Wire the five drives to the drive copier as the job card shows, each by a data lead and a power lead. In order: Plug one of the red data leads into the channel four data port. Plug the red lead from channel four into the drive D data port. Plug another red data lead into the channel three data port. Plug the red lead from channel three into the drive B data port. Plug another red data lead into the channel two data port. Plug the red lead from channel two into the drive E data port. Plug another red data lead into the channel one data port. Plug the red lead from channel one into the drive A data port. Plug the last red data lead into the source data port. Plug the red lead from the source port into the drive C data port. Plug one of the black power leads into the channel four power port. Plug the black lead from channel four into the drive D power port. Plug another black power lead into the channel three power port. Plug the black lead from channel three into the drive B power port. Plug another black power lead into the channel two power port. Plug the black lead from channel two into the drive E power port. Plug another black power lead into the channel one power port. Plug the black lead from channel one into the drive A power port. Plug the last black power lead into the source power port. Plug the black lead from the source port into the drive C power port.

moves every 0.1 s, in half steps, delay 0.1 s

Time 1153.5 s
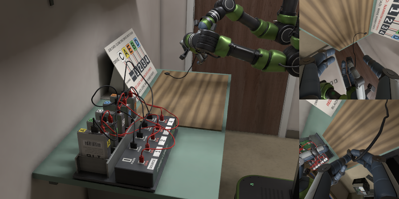C526 R557612607468593480571537560003t500498642i512512643m488524646e665603643 L549614595512566574428454552069t500543645i512458646m488457647e640603538

L503500497
hold
hold
R493504487508498491500 L502482472486508517500t500496500i500504500m500504500
R481508476517498480500 L503466442474516533500t500488500i500512500m500512500
R471510464524500473500 L502450415461520546500t500488500i500512500m500512500
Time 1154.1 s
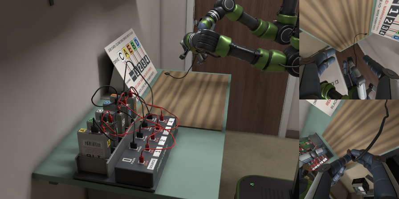C526 R557613606470594482571535561003t500498642i512512643m488524646e664603642 L549613593511569572431453555065t500541645i512460646m488459647e640603538

R468510458528502471500 L502448404457522550500t500488500i500512500m500512500
R468508458529506470500 L503444400454522550500t500496500i500503500m500503500
R471508458531508471500 L506444400453522549500t500483495i500513497m500513497
R475504462529512473500 L507444404453520546500t500497500i500502500m500503500
R481504465528514477500 L507450412458518540500t500484495i500513497m500513497
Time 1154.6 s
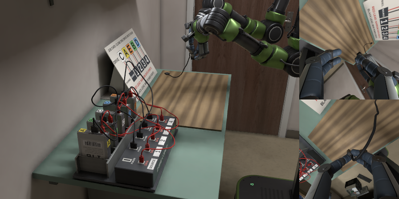C526 R550615599490599501577507563003t500498642i512512643m488524646e646599635 L549603573492588548458454578030t500522643i512476645m488476646e637603537

R487500476518512484500 L506464439469512529500t500504502i500499501m500499501
hold
hold
L503496500497502500500i500498501
hold
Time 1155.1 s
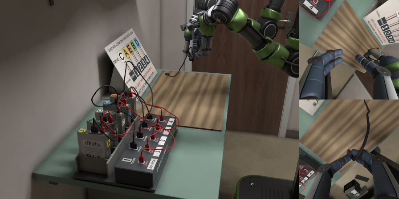C526 R548616595500599512581493558003t500498642i512512643m488524646e636594629 L549598562481592534470462587031t500525645i512477646m488476646e636603536

hold
hold
hold
hold
L504498501
B500501500
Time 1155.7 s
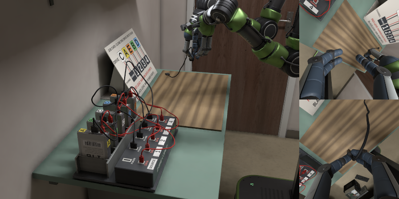C526 R548616595499599512581494558003t500498642i512512643m488524646e636594629 L549598562482592534470462588032t500525645i512476647m488476646e635603536

B500506500
B500512500
B500519500
B500525500
B500532500
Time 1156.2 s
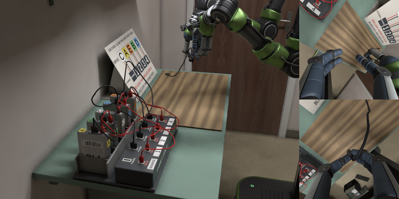C526 R547616592499599511581494558003t500498642i512512643m488524646e635594624 L548597559481593533470463588032t500525645i512476647m488476646e634603532

B500538500
B500543500
B500548500
B500552501
B500556501
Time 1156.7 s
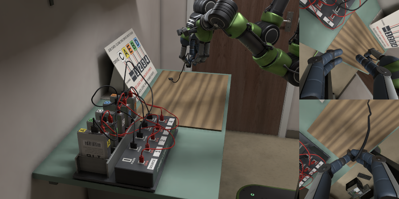C526 R542616571499599511581494558003t500498642i512512643m488524646e629594604 L543598538481592533470462588032t500525645i512476647m488476646e628603512

B499559500
B499562500
B500564500
B500566500
B500566500
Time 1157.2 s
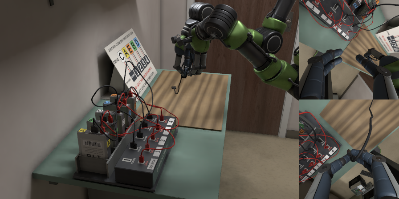C526 R533616536499599512581494558003t500498642i512512643m488524646e619594566 L534598503481592533470462588032t500525645i512476647m488476646e619603474

B500565500
B500564501
B500563501
B500561500
B500558500
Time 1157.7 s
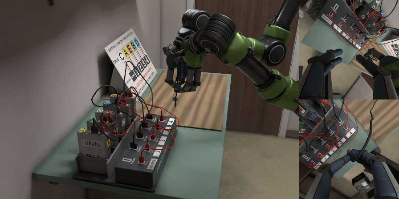C526 R524616505499599512581494559003t500498642i512512643m488524646e612594540 L526598473481592534470462588032t500525645i512476647m488476646e611603447

B500554500
B500549500
B500544500
B500539500
R504498504 B500534500
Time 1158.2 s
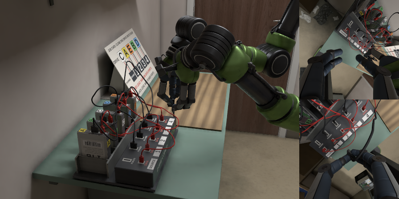C526 R517616478499599512581494559003t500498642i512512643m488524646e605594513 L518598446482592534470462587032t500525645i512476647m488476646e604603420

B499528500
B499521500
B500514500
B500508500
hold
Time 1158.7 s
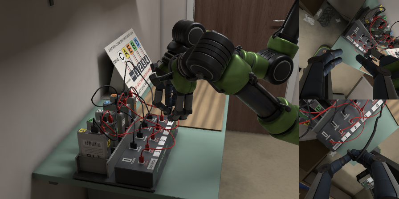C526 R514616465499599512581494559003t500498642i512512643m488524646e602595500 L515598432481592534470462587032t500525645i512476647m488476646e601603407

hold
hold
hold
hold
hold
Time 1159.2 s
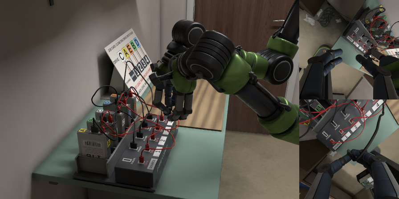C526 R514616465499599511581494559003t500498642i512512643m488524646e601594499 L515598432481592533470462588032t500525645i512476647m488476646e601603406

hold
hold
hold
hold
hold
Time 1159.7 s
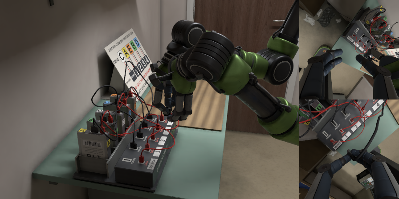C526 R514616465499599512581494559003t500498642i512512643m488524646e601594499 L515598432481592533470462588032t500525645i512476647m488476646e601603406

hold
hold
hold
hold
hold
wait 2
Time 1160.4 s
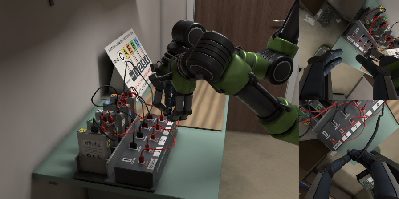C526 R514616465499599512581494559003t500498642i512512643m488524646e601594499 L515598432481592533470462588032t500525645i512476647m488476646e601603406

hold
R473514493499500496500
R443532484497500492500
R415550476497500489500
R402562474496502487500
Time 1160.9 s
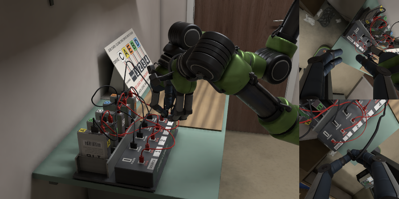C526 R510618463501599511581492559003t500498642i512512643m488524646e598593498 L515598432481592533470462588032t500525645i512476647m488476646e601603406

R401572479496502487500
R406580484496502487500
R416586491496500487500
R429586498496500490500
R445580502496500493500
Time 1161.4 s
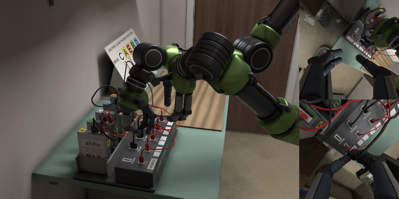C526 R489635459513599509580484558002t500498642i512512643m488524646e576577493 L515598432481592533470462588032t500525645i512476647m488476646e601603406

R459572505
R470560505499500499500
R479548505
R489530503
hold
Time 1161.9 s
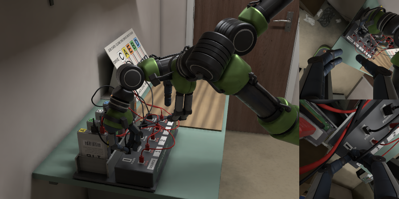C526 R482647459517598507579482558002t500498642i512512643m488524646e566565491 L515598432481592533470462588032t500525645i512476647m488476646e601603406

hold
hold
hold
hold
hold
hold
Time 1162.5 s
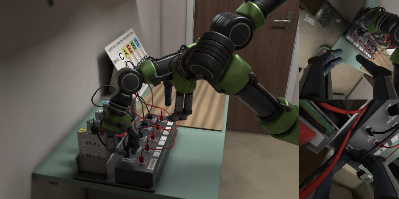C526 R481650459516598507579483558002t500498642i512512643m488524646e564562490 L515598432481592533470462588032t500525645i512476647m488476646e601603406

R504496504 L503498503
hold
hold
L503498503
hold
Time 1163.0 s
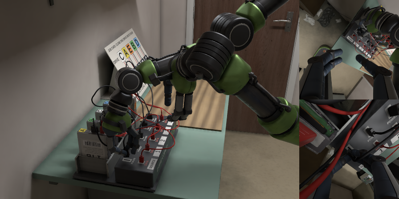C526 R481649460516598507579483559002t500498642i512512643m488524646e564563490 L515598432481592533470462588032t500525645i512476647m488476646e601603406

hold
hold
R506502503
R507508504
R506512506
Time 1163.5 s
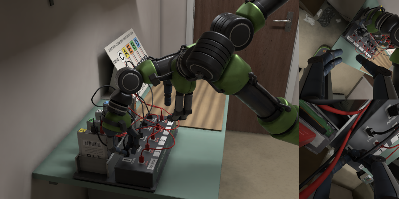C526 R481650460516598507579483559002t500498642i512512643m488524646e564563490 L515598432481592533470462588032t500525645i512476647m488476646e601603406

R506512506
R506510506
R507510504
R506506503
hold
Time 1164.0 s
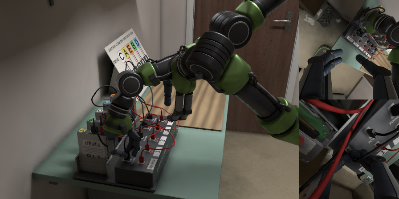C526 R481653460516598507579483558002t500498642i512512643m488524646e562560490 L515598432481592533470462588032t500525645i512476647m488476646e601603406

hold
hold
hold
hold
hold
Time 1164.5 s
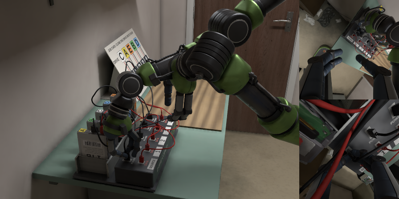C526 R481653460516598507579483558002t500499642i512512643m488524646e562560490 L515598432481592533470462588032t500525645i512476647m488476646e601603406

R504498504
R501498504
hold
R501498504
R501498504e479464496
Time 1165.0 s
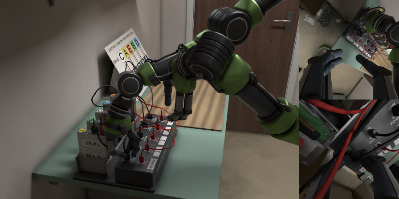C526 R481653460516598507579483558002t500499642i512512643m488524646e561558490 L515598432481592533470462588032t500525645i512476647m488476646e601603406

Re477458495
R503498506e487478499
Re503506503
hold
hold
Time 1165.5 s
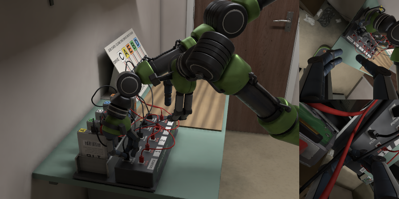C526 R480653460516598507579483558002t500499642i512513643m488524646e558553489 L515598432481592534470462588032t500525645i512476647m488476646e601603406

hold
hold
R506496503e514524505
R507492504e526542508
R509488503
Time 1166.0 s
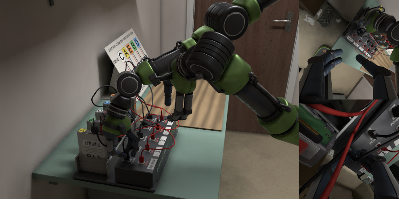C526 R480653460516598507579483558002t500499642i512513643m488524646e560557490 L515598432481592534470462588032t500525645i512476647m488476646e601603406

R510486504
R510486501
R510486501
hold
hold
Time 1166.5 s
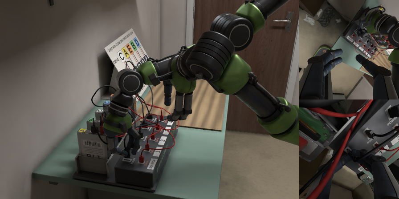C526 R481651461516598507579483558002t500499642i512513643m488524646e565564491 L515598432481592533470462588032t500525645i512476647m488476646e601603406

hold
hold
hold
R504496501e499504501 L503496503
Re503520503 Le487512499
R504496501e510538504 Le477522497
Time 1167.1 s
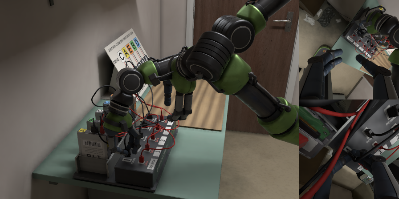C526 R481650461516598507579483559002t500499642i512513643m488524646e565565491 L515598432481592533470462588032t500525645i512476647m488476646e601603406

Re511550506 Le470532496
Re511558506 Le465538496
Re509558506 Le462540496
Re506554503 Le460540495
Re503548503 Le463536495
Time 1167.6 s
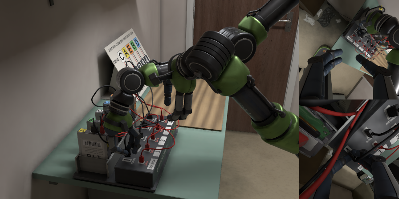C526 R481650461516598507579483559002t500499642i512513643m488524646e568575492 L515597432481592533470462588032t500525645i512476647m488476646e596609406

R503498500e501538501 Le467530496
Re499524501 L504500501
hold
hold
hold
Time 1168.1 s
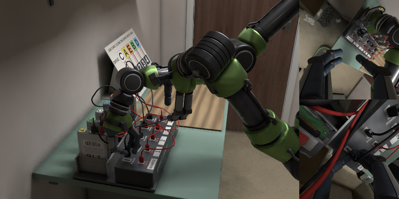C526 R481650461516598507579483559002t500499642i512513643m488524646e569584492 L515597432481592533470462588032t500525645i512476647m488476646e590615405

R503500503
R501502501
R501506501
R500508500497500500500
R501510499
R503510500
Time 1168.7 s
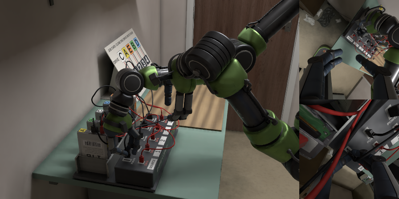C526 R481651460516598507579483559002t500499642i512513643m488524646e568583492 L515598432481592533470462588032t500525645i512476647m488476646e590615405

R503510500
hold
hold
hold
hold
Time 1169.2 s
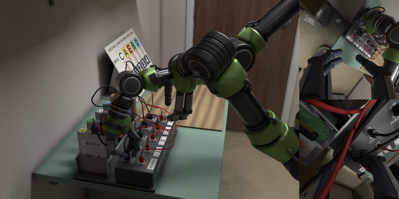C526 R481653460516599506579483559002t500499642i512513643m488524646e568582492 L515597432481592533470462588032t500525645i512476647m488476646e590615405

hold
R501500501 L501498501
R500500503
hold
R499500504
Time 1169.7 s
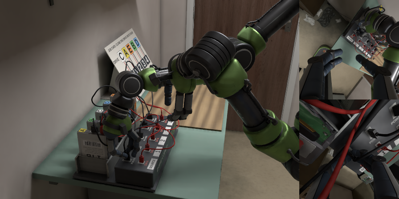C526 R481653460516598506579483559002t500499642i512513643m488524646e568582492 L515597432481592533470462588032t500525645i512476647m488476646e590615405

hold
R497500503
hold
R500502503
hold
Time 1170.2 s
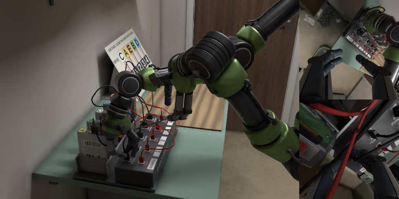C526 R480653460516598506579483559002t500499642i512513643m488524646e567581492 L515597432481592533470462588032t500525645i512476647m488476646e590615405

R503506503500500503500
R504508501503500511500
R508512500506500520500
R514514500509500528500
R517516500509500531500
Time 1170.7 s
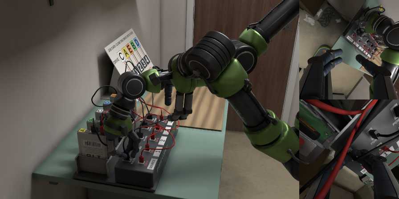C526 R480653460510599508580487558001t500500642i512514643m488524646e570584492 L515597432481592533470462588032t500525645i512476647m488476646e590615405

R516518501506500525500
R513522501
R507524501
R506526503
R506528503500500494500
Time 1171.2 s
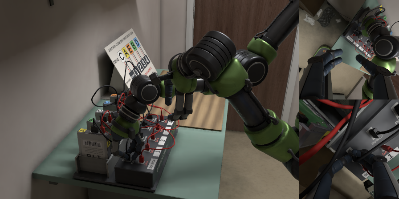C526 R481654460496599512582496558001t500501641i512514643m488524646e579593493 L515597432481592533470462588032t500525645i512476647m488476646e590615405

R507530504498500490500
R509530503496500485500
R509526503494500483500
hold
R510524504497500492500
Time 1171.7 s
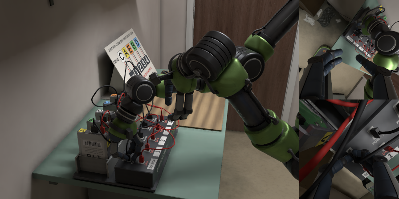C526 R481655460503599510581492558001t500501640i512515643m488524646e575590492 L515597432481592533470462588032t500525645i512476647m488476646e590615405

hold
hold
hold
R511514503
R511506503
R510498504
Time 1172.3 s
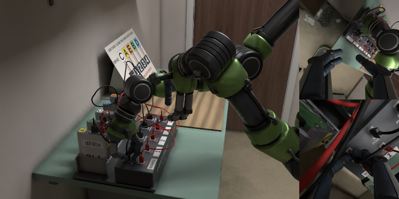C526 R481655460505599510581490558001t500501641i512515643m488524646e574589492 L515598432481592533470462588032t500525645i512476647m488476646e590615405

R510492504
R510492504
R509492503
hold
Rt500521486i500469482
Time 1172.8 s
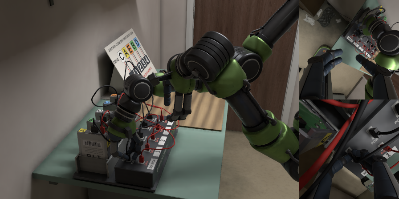C526 R481654460505599509581490558002t500500642i512514643m488524646e575590493 L515598432482592533470462588032t500525645i512476647m488476646e590615405

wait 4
L506498503
hold
hold
R507496501t500485502i500510503m500499500
R507498501t500459503i500522504m500507501
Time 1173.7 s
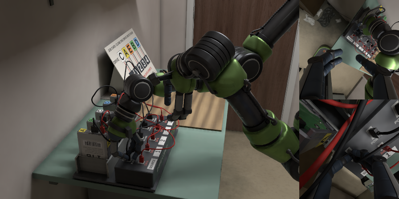C526 R481654460505599509581490558002t500499642i512514644m488524646e575590493 L515597432482592533470462588032t500525645i512476647m488476646e590615405

Rt500452501i500527503m500509500
Rt500473500i500517501m500508500 L504500501
Rt500491500i500503500
R501500501t500501501m500502500
R501490501t500503501
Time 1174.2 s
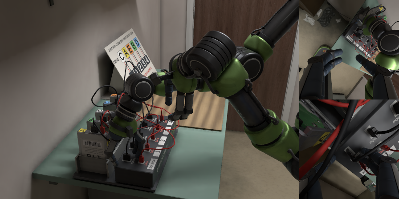C526 R482654460505599509581490558058t500459644i512536647m488532646e575590493 L515597432481592533470462588032t500525645i512476647m488476646e590615405

R504478501t500503501i500498499
R504466501t500504501
R504458501t500504500
R508444500
R514428500t500502500
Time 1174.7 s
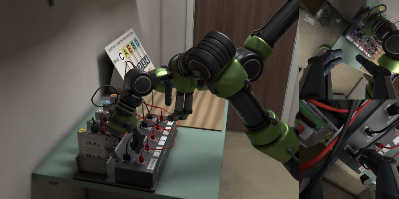C526 R482649460506599509581490558051t500464645i512533646m488533646e576590493 L515598432481592533470462588032t500525645i512476647m488476646e590615405

R525404502
R538388509
R554380522
R567384537
R579398557
